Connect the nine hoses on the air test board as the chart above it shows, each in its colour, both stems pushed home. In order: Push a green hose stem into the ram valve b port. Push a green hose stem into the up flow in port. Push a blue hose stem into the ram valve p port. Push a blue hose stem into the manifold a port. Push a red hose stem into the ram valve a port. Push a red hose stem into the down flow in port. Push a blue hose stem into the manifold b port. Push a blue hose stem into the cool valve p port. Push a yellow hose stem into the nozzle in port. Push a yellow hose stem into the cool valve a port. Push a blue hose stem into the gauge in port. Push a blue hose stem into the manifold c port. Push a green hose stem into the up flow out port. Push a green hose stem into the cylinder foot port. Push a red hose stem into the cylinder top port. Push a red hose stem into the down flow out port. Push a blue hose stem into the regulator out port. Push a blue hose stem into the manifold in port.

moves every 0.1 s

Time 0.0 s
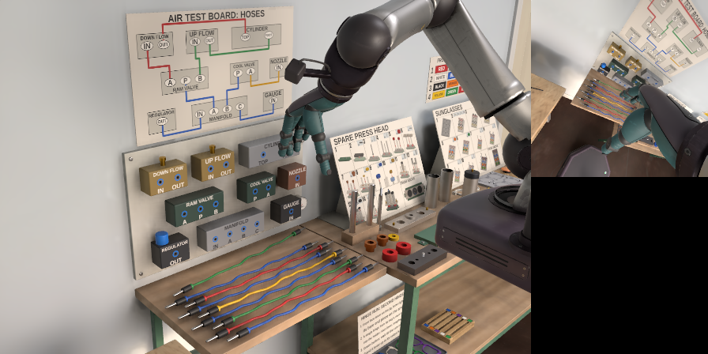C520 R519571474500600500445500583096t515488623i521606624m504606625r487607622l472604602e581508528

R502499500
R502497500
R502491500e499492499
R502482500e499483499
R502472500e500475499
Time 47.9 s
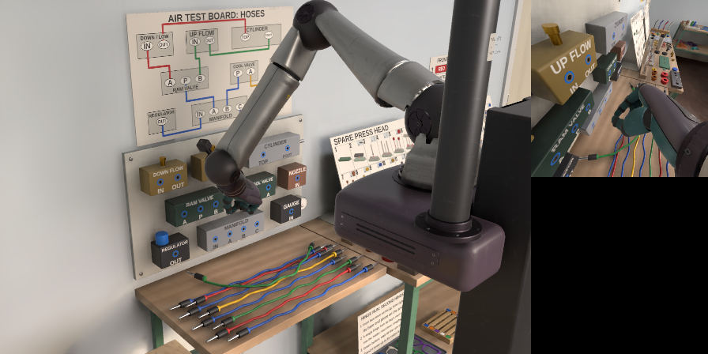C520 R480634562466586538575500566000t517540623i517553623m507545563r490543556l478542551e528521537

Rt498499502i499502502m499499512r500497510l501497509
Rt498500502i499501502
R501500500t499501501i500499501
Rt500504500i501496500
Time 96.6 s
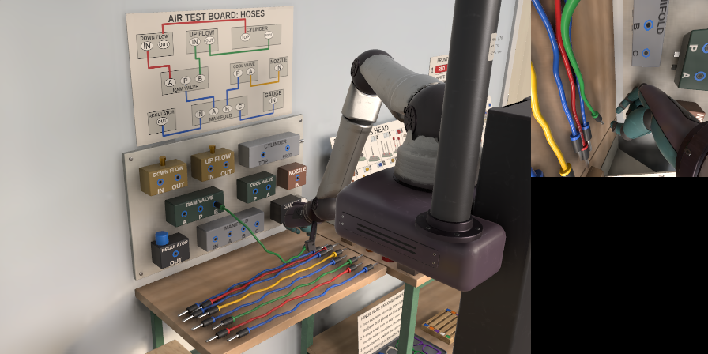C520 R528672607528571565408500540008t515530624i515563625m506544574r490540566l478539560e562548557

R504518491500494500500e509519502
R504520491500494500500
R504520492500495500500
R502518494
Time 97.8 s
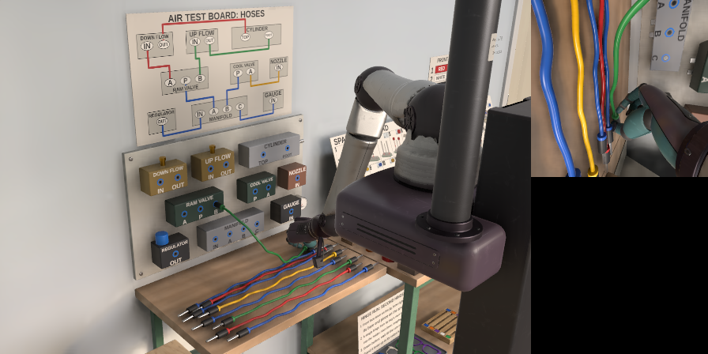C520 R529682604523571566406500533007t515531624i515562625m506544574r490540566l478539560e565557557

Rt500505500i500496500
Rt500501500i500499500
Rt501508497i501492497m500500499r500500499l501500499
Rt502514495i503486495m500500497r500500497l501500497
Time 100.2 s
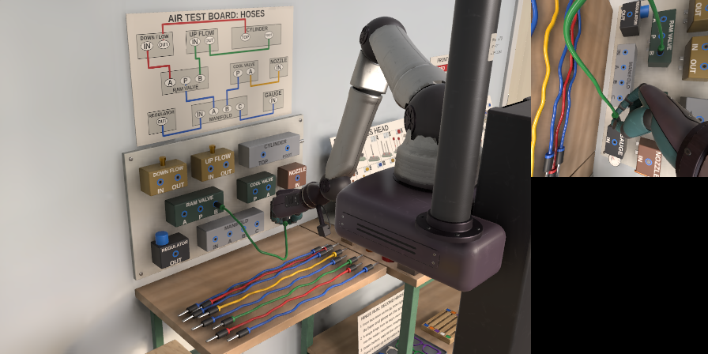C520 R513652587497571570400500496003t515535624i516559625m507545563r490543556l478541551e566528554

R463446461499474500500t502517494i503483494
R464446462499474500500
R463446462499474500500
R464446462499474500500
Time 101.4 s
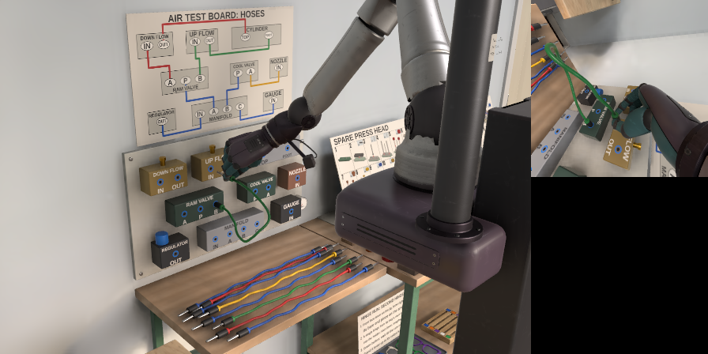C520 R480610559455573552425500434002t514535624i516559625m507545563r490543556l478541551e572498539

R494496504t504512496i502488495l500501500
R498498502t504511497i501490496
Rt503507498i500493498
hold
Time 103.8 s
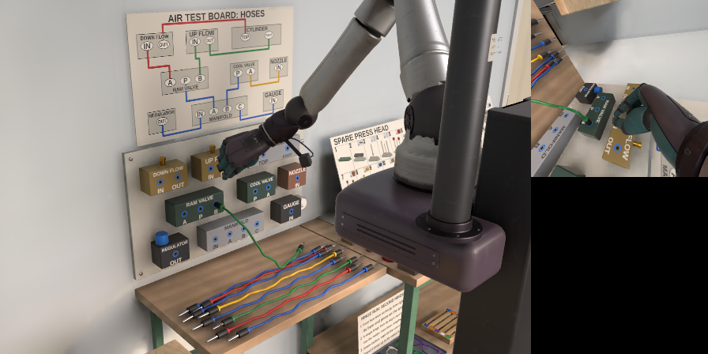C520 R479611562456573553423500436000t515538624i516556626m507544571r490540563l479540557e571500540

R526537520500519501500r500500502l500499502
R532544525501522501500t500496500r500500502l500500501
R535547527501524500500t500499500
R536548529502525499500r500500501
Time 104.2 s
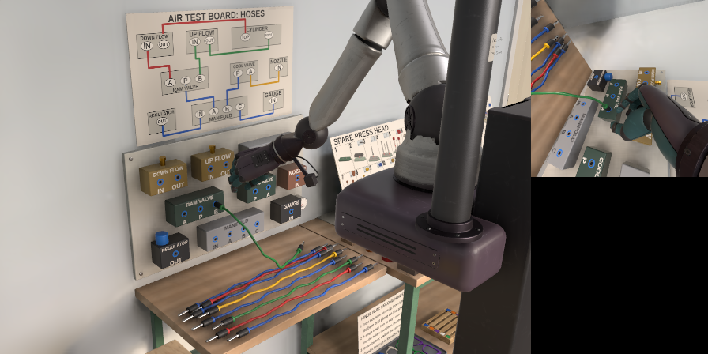C520 R488624569467573560412499453010t515529624i515564626m506544574r490541566l478539559e569506544

R536548530502526499500t500501500
R536549530502526500500
R536549530501526500500
R536549530501526500500e488543517
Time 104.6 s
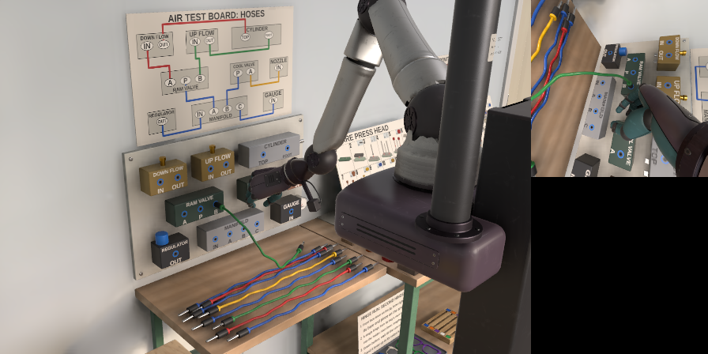C520 R499639578485572568402499478009t515530624i515564626m506544574r490540566l478539559e562516549

R535549530501526500500
R535549529502526500500
R535549529502526500500
R535549529501525500500
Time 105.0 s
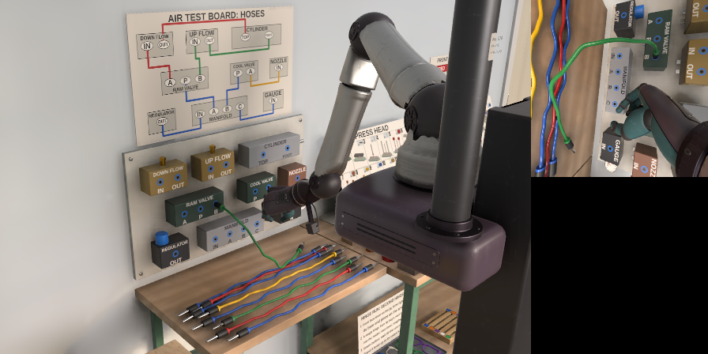C520 R509652587501572570400500502009t515530624i515564626m506544574r490540566l478539559e559530553

R534548529501522500500
R534547529501518500500e504547508
R530540525501513500500e507540506
R524531519e508532504
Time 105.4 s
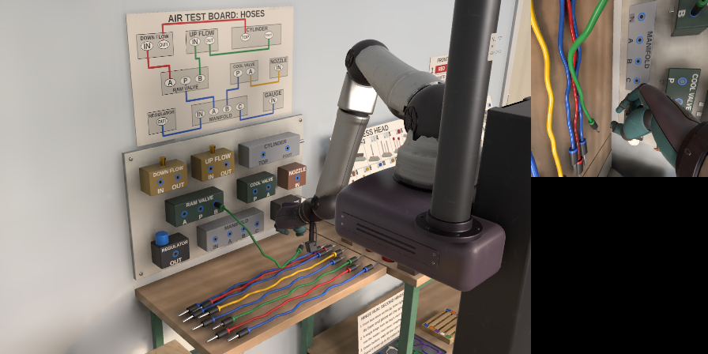C520 R521669597519571568404500527009t515530624i515564626m506544574r490540566l478539559e559544556

R516520512500504500500e507521503
hold
hold
hold
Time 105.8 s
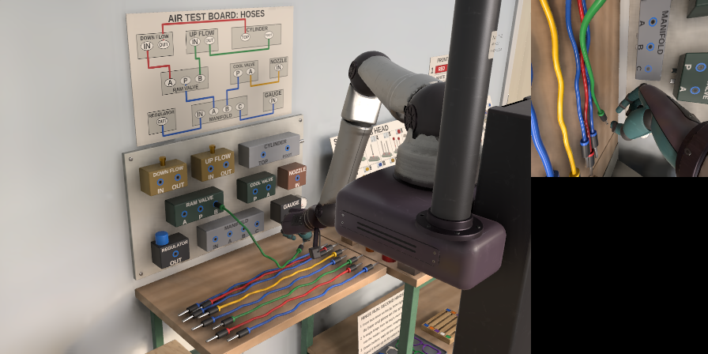C520 R525674601521571567405500530009t515530624i515564626m506544574r490540566l478539559e561549557

hold
hold
R500504499
R500510499
R500516499
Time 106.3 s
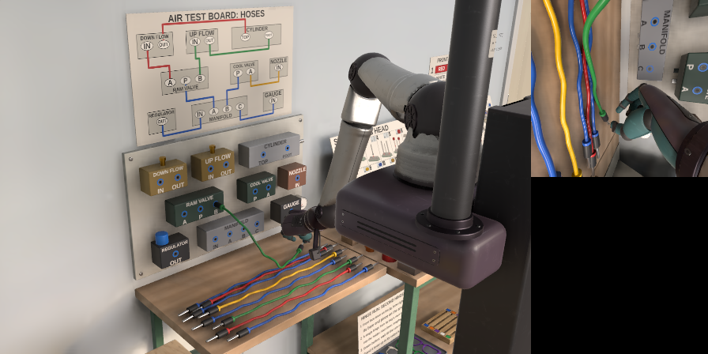C520 R525675601521571567405500530009t515530624i515564626m506544574r490540566l478539559e561550557

R501519499
R501518499
R501514499
R500509499
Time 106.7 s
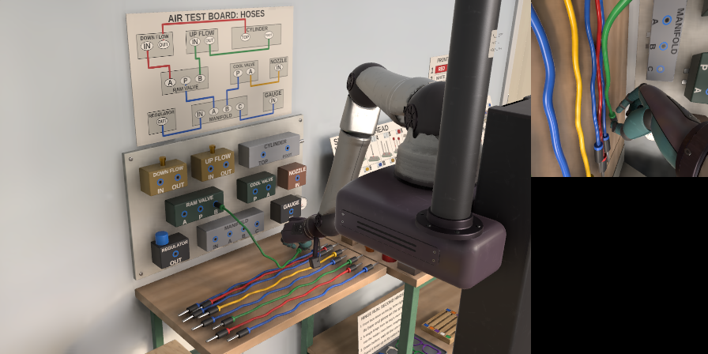C520 R525680601521571567405500530009t515530624i515564626m506544574r490540566l478539559e560555557

hold
hold
hold
hold
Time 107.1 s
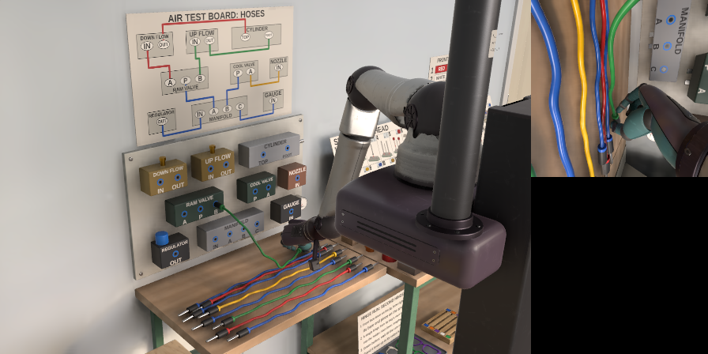C520 R525682601521571567405500530009t515530624i515564626m506544574r490540566l478539559e560557556

R501500499
R501501499
hold
hold
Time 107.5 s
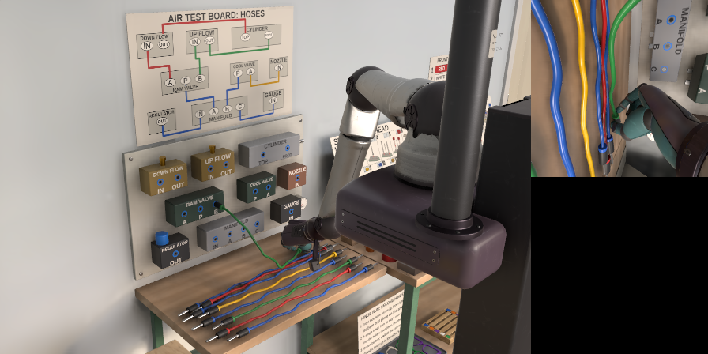C520 R525682600521571567405500530009t515530624i515564626m506544574r490540566l478539559e560557556

hold
R500499500
Ri500499500
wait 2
R501499499t500501500i500497500
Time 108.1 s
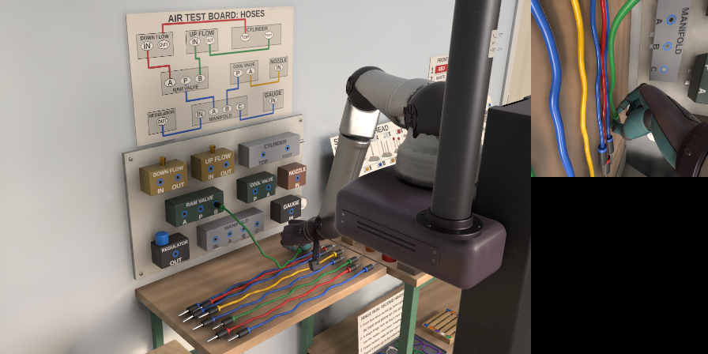C520 R525682601521571567405500530009t515530624i515563626m506544574r490540566l478539559e560557556

Rt501504500i501495500
Ri501495500
Rt500504500i501494500
Rt500501500i500497499
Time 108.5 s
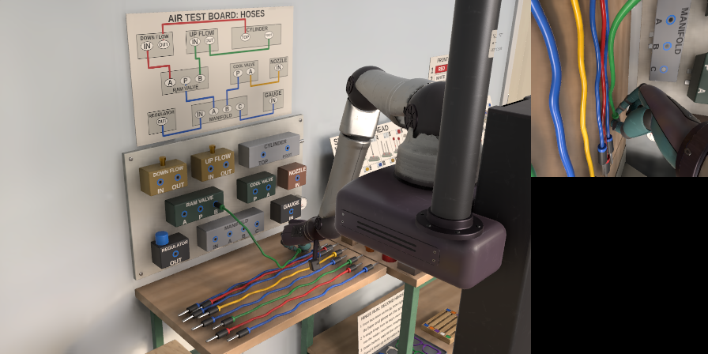C520 R525682600521571567405500530004t515533624i516560627m506544574r490540566l478539559e560557556

Rt500507498i501490497m500500498r500500499l501500499
Rt502514495i503484494m500500497r500500497l501500497
Rt501512496i502488496
Rt501507498i501492497m500500497r500500497
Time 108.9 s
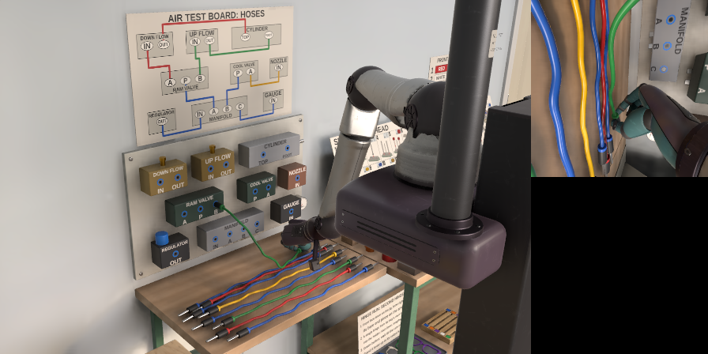C520 R525682601521571567405500530003t515534624i516558626m506544572r490540563l479539557e560557556

Rm500500497r500500497l500500498
Rm500500497l500500498
Rm500500497r500500497l500501498
Rm500500497r500500497l500501498
hold
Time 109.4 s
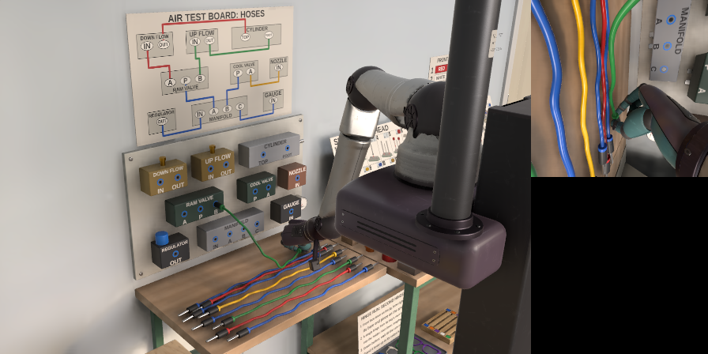C520 R525682600521571567405500530003t515533624i516558625m507544568r490540560l479540554e560557556

Rm500500497r500501498l500501498
hold
R501498499
R501495499m500501498r499501499l500501499
R501489499
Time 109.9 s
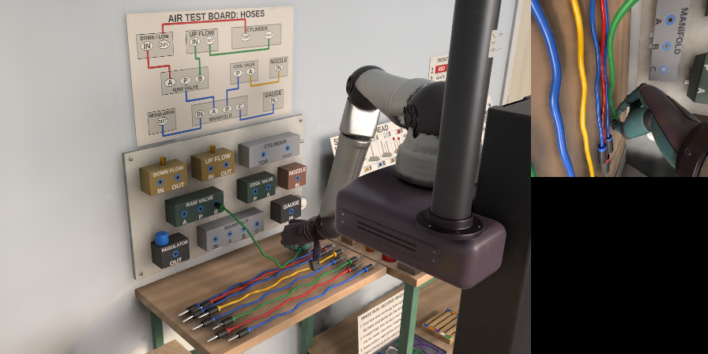C520 R525681600521571567405500530004t515533624i516558625m507545564r490541557l478542552e560556556

R501484498
R502483498t501508498i501493498r500501499
R502485498
R502489498
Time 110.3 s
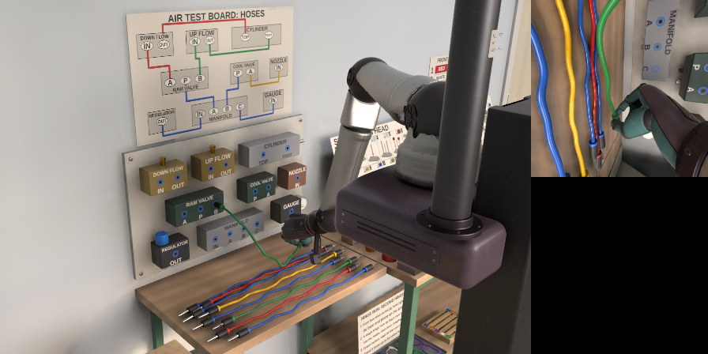C520 R525677600521571567405500530004t515533624i516559626m507545563r490542556l478542551e560552557

Re503496500
hold
hold
hold
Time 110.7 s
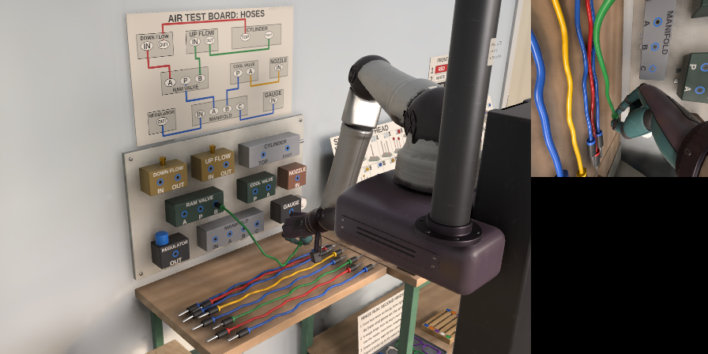C520 R526676600521571567405500530004t515533624i516559626m507545563r490542556l478542551e561551557

hold
hold
R498496496500498500500
R495491492500496500500t501509497i502491497
R489480485500491500500i502490497
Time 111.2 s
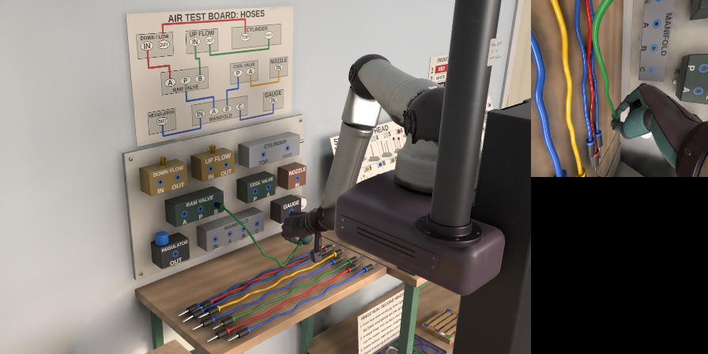C520 R525675599520571568404500529004t515533624i516559626m507545563r490542556l478542551e561550557

R483469478500486500500t501510497i502489497m500500499r500501499
R476458471500481500500
R471452467499478500500
R468448465499476500500t501513496i501487495e503451492
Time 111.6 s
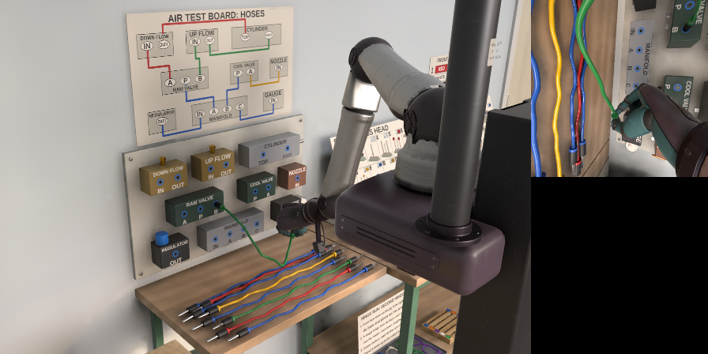C520 R520666593511571570401500515003t515533624i516558626m507545563r490543556l478542551e560539555

R467447464498476500500t502515495i502485494
R467446464498475500500t502517494i503483493
R467446464498475500500t503519493i504481492
R467446465499475500500t503522492i504480491
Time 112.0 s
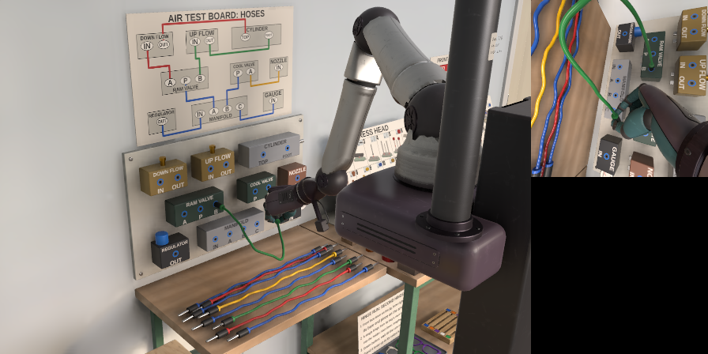C520 R507648581491572569401500486003t515534624i518557626m507545562r490543556l478542551e561523552

R467446465499475500500t503522492i502478491
R467446465499475500500t504522492i497479490
R467446465499475500500t509519493i493479489
R467446465499475500500t512518493i499477489e518463480
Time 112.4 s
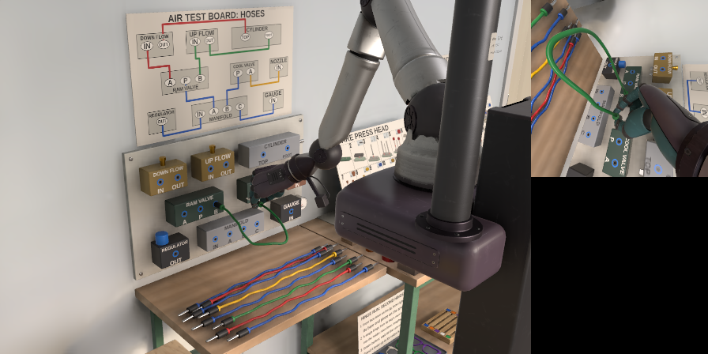C520 R496632570473573563408500461000t509537623i519558626m507545562r490543556l478542551e564509545

R467446466499476499500t513519493i501477490
R468449470499478499500
R469454475499481499500
R472465485499486500500
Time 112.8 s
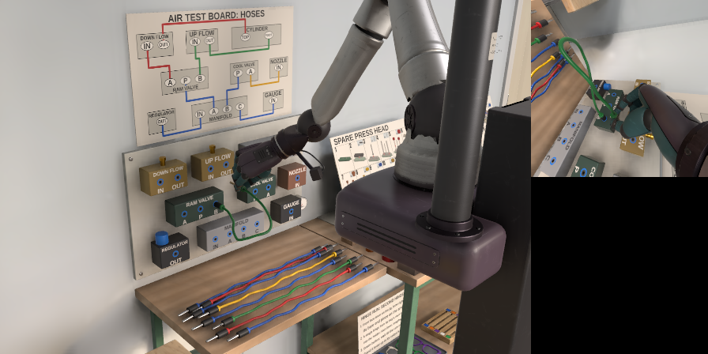C520 R486616560459574554420500440002t517534624i520557626m507545562r490543556l478542551e568498539

R476476495499491500500t504522491
R482487502
R488493505t504519493i500481492l500500499
Rt504517494i499483493
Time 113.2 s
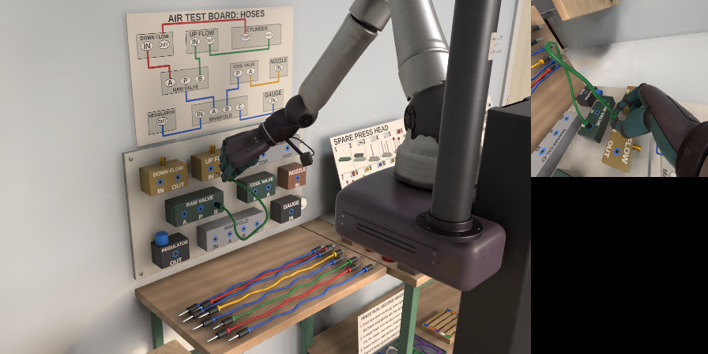C520 R479610559456574550425500434002t517534624i521558626m507545562r490543556l478542551e567496537

R498498502t503510497i497489496
hold
Ri499490496
hold
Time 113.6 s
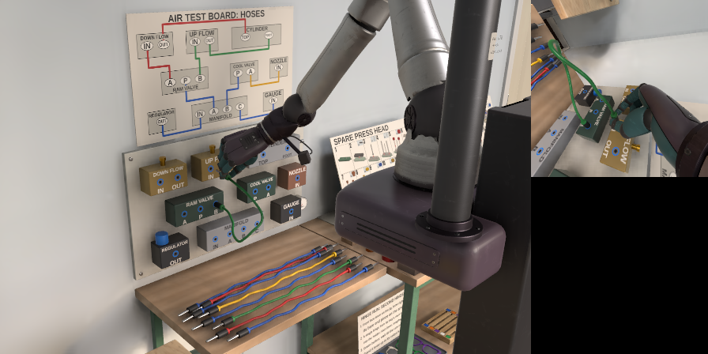C520 R478610560455574550425500434003t519533624i516558626m507545562r490543555l478542550e566496537

hold
Rt500510497i501491497
hold
hold
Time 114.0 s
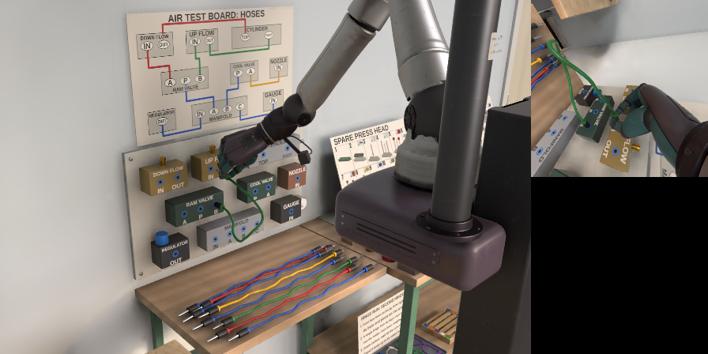C520 R478610560455574550425500434003t518534624i516558626m507545562r490543555l478542550e566496537

hold
hold
hold
hold
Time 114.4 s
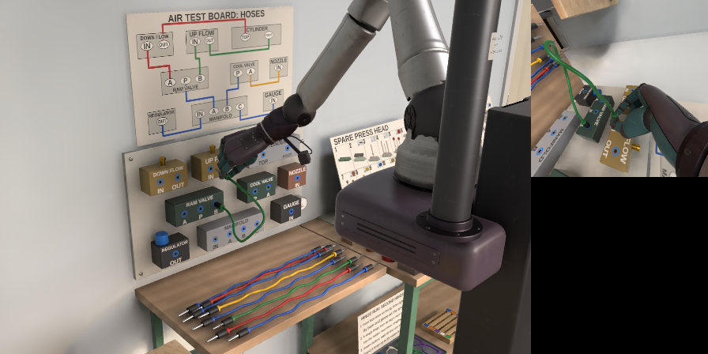C520 R478610560455574550425500434003t518534624i516558626m507545562r490543555l478542550e566496537

hold
hold
Rt500510497i502490497
hold
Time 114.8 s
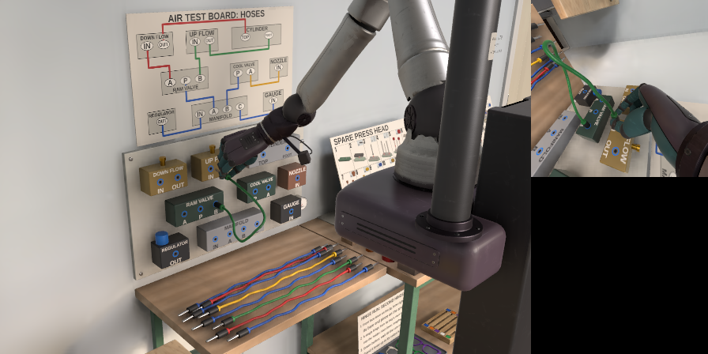C520 R478610560455574550425500434003t518534624i516558626m507545562r490543555l478542550e566496537

hold
hold
hold
hold
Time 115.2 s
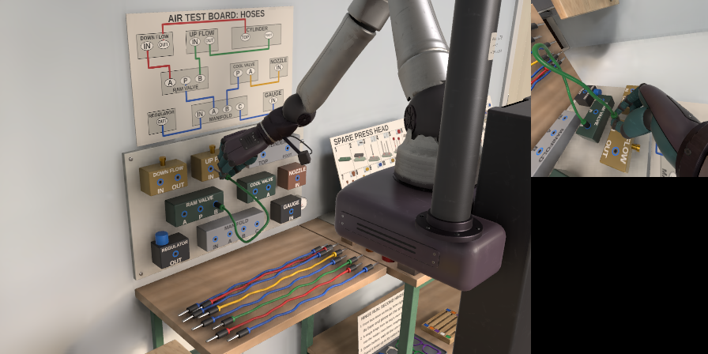C520 R478610560455574550425500434003t516534624i516559626m507545562r490543555l478542550e566496537

hold
hold
R499499502498496499500
R497498506496493497500
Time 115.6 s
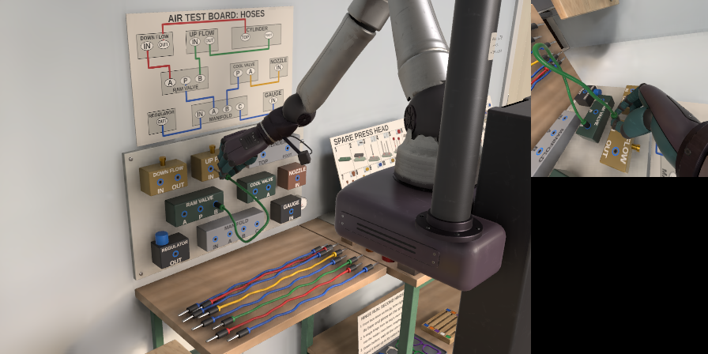C520 R478610560455574550426500433003t516534624i516559626m507545562r490543555l478542550e566496537

R494498509495492496500
R493498511496493496500
R493499510
R494499508
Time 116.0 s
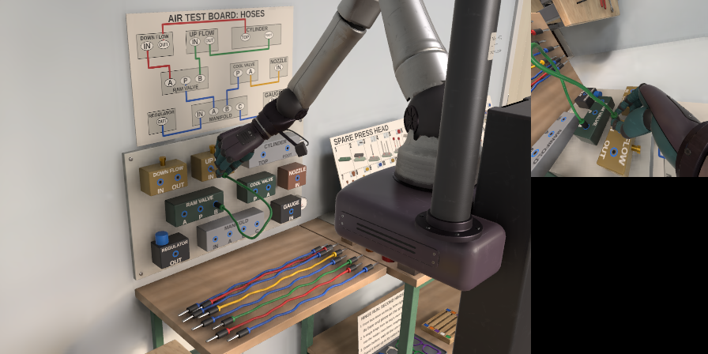C520 R476609563454578543431499428003t516534624i516559626m507545562r490543555l478542550e560496536

hold
Rt500512496i501487495
R498499502500500500500t499514495i502485494
R499500501t499509497i502490496
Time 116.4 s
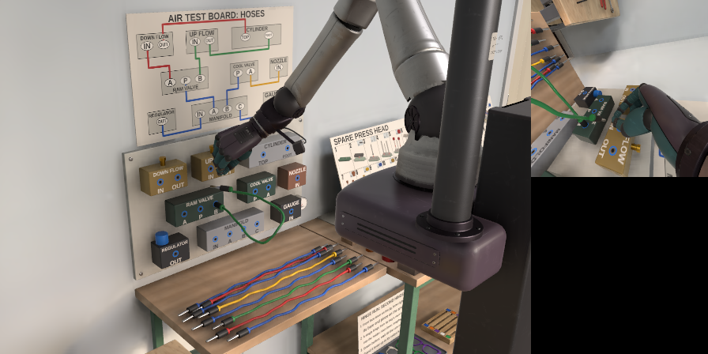C520 R475610564454578542431499427000t517540622i517551623m507545562r490543555l478542550e559496536

Rt500508498i502492497
Rt498497502i499502502m499498512r500497511l501497509
Rt498498502
Rt499500502i499500502
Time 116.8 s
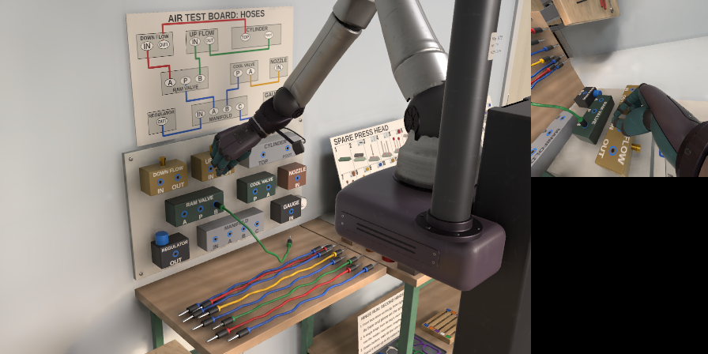C520 R474610564454578542431499427000t516538624i517553625m506543571r490540564l479539557e559496536

Rt499503501i500498501
Rt500505500i500497500
Rt500508497i501491497m500500499r500500499
Rt502516494i503483494m501500497r500500497l500500498
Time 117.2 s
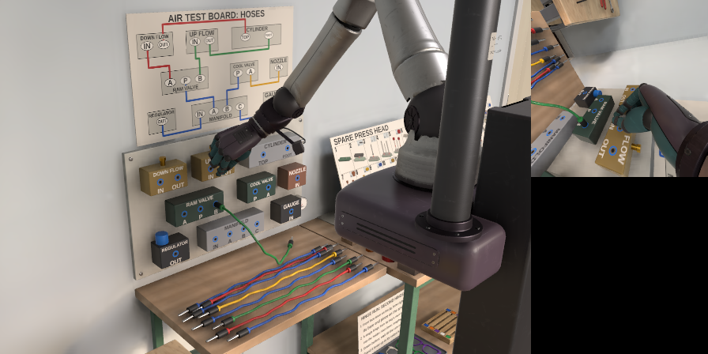C520 R474610564455578542431500427000t515541625i516552626m506543574r490540566l479539559e559496536

Rt501509497i502491497l501500497
Rt501505499i501495499m500500497r500500497
Rt501504499m500500497r500500497l501501498
Ri500496498m500500497l500500498
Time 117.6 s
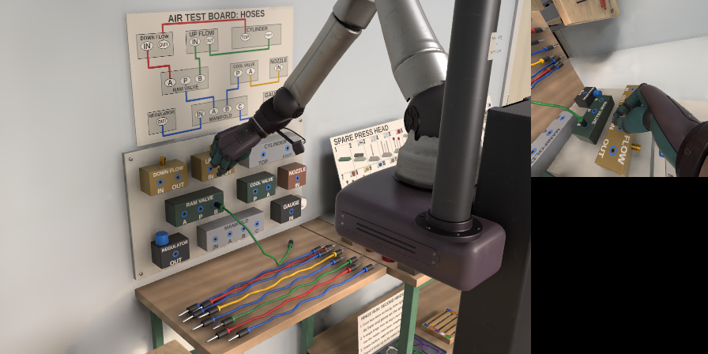C520 R474610564454578542431499427000t515540625i517551625m506543570r490540562l479539556e559496536

R505504502500502500500t500501499i500500499m500500499r500500499l500500499
R510511506501505500500t500495499i499508501m500500503r500500502l500500502
R519524513501511501500t500491499i498517502m500500505r500499503l500500502e522520519
R527535520502517502500t500491500i498518502m500500505r500500502
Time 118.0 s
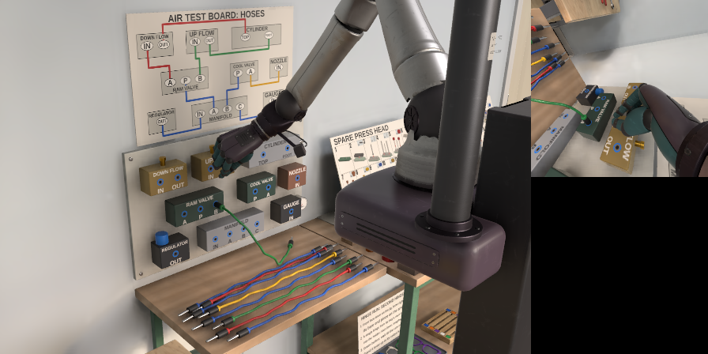C520 R476612566456578545428500430000t515535624i517554626m506543572r490540563l479540557e560498538

R534546526502522502500t500494500i499511500r500500502l500500502
R538551529502525502500e538547533
R540555530502526501500i500501498r500500502
R541556530503526501500l500500501
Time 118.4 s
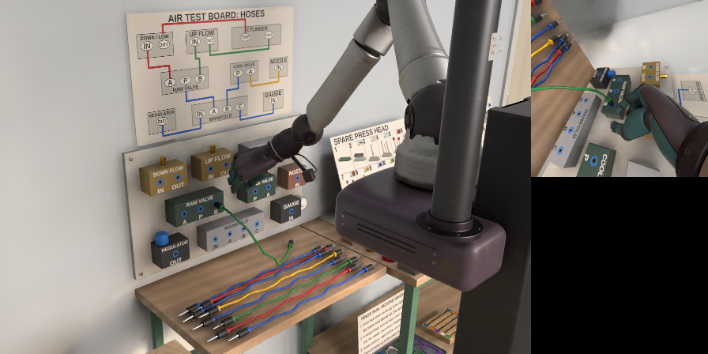C520 R485625574465576554415499447009t515530624i516563626m506543574r490540565l479539559e572511548

R542557532504527500500
R541557534505527500500
R541557535505527500500
R540556536505527500500
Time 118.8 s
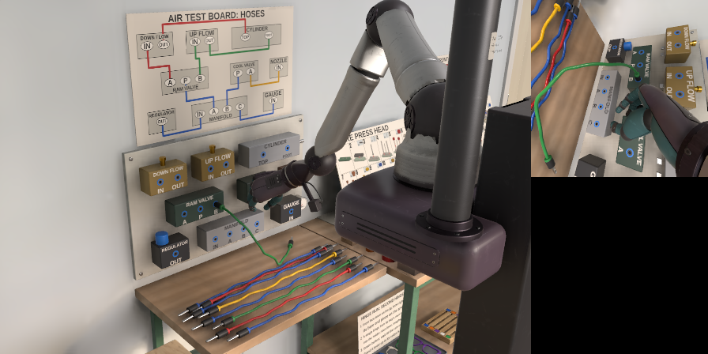C520 R499645586483575564403499475009t515530624i515564626m506543575r490540566l478539559e567523552

R539556537505527500500e484550512
R537555538504526500500e489553511
R534553539504523499500t500501500e493554509
R531550539503518499500e498553507
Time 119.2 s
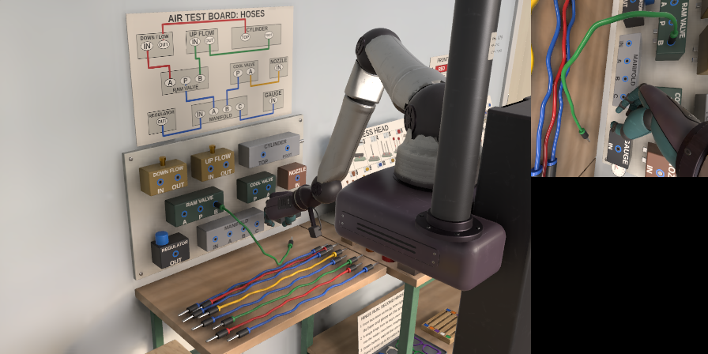C520 R511662598501572569400500502009t515530624i515564626m506543575r490540566l478539559e564538556

R525541533503512500500e499543504
R518530526502507500500e503533504
R511517516
hold
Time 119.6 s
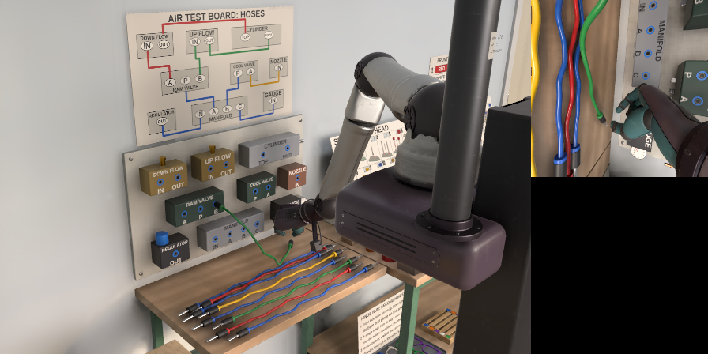C520 R518673607509571570401500513008t515530624i515564626m506543575r490540566l478539559e565550557

hold
R501501500
hold
hold
